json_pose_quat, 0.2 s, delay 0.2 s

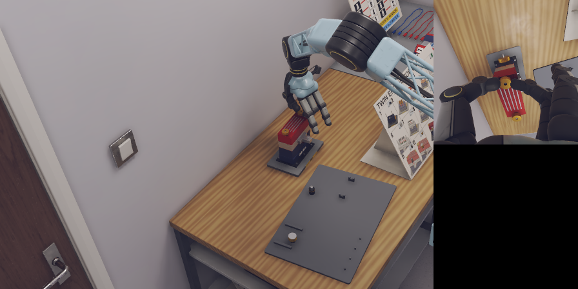R 808 -94 157, 0 -1 -100, -98 18 0, 18, tips 0 -22 157, 30 99 175, 0 19 160, -30 100 175. Camera -174 1180 1424, 58 -50 -65, -73 -66 -14
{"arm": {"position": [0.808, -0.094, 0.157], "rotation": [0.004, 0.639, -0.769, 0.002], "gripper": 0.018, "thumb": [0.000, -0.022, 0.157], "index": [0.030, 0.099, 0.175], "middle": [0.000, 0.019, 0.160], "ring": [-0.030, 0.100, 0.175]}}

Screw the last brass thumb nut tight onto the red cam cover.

{"arm": {"position": [0.808, -0.093, 0.159], "rotation": [0.004, 0.648, -0.761, 0.001], "gripper": 0.020, "thumb": [0.000, -0.023, 0.157], "middle": [0.000, 0.020, 0.160], "ring": [-0.030, 0.099, 0.175]}}
